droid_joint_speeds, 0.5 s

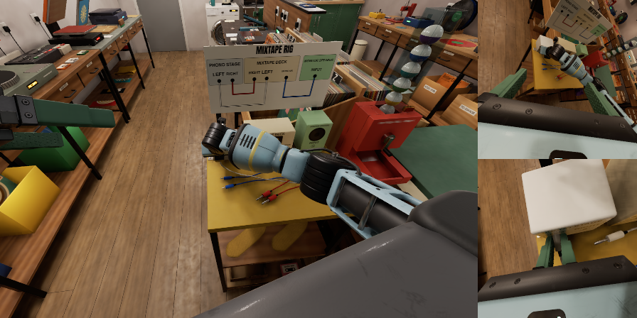R joints 78 14 -68 58 30 -68 60, 691 -157 870, 54 -14 -83, -24 -97 1, 14. L joints 87 40 -33 135 -103 86 63, 404 97 1250, 53 -63 -56, -48 -77 41, 110. Torso joints 479. Base. Camera 134 -28 1403, 67 -25 -70, -35 -94 0

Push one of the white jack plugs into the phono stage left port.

[-0.03, 0.03, 0.01, 0.13, 0.03, -0.13, 0.01, 1.00, 0.00, 0.01, 0.01, 0.01, 0.01, 0.00, 0.01, 0.00, 0.000, 0.002, 0.000, 0.000]
